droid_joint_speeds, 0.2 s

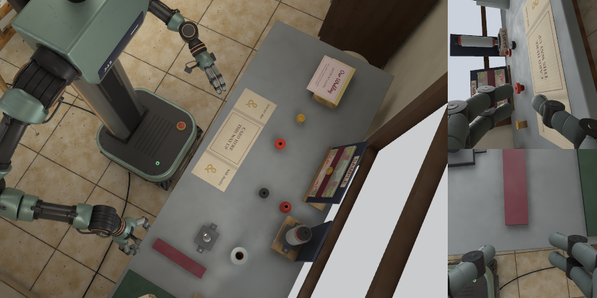R joints -29 68 112 50 -53 118, 399 -451 846, 34 0 -94, -3 -100 -1, 57, tips 0 -38 146, 12 36 146, -12 36 146. L joints -43 7 120 77 -26 -80, 364 150 871, 81 -47 -34, -29 17 -94, 19, tips 0 19 145, 12 -18 146, -12 -18 146. Torso joints 755. Base. Camera 674 -387 2189, -13 25 -96, 87 49 1

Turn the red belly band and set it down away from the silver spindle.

[0.40, -0.41, -0.14, -0.04, -0.38, -0.37, 0.54, 0.000, 0.000, 0.000, 0.000, 0.000, 0.000, 0.000, 0.000, 0.000, 0.00, 0.00, 0.00, 0.00, 0.00, 0.00, 0.84, 0.000, 0.000, 0.000, 0.000, 0.000, 0.000, 0.000, 0.000, 0.000, 0.000, 0.000, 0.000, 0.00]
